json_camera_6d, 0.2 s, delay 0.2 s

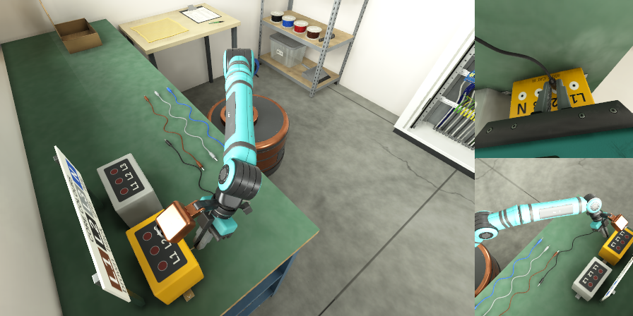R -102 227 646, -48 79 37, 60 61 -52, 11. Camera 695, -1 -64 -77
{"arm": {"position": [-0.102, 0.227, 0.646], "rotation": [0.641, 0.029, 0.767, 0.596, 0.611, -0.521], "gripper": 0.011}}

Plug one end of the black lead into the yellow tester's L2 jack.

{"arm": {"position": [-0.112, 0.233, 0.642], "rotation": [0.641, 0.029, 0.767, 0.596, 0.611, -0.521], "gripper": 0.000}}
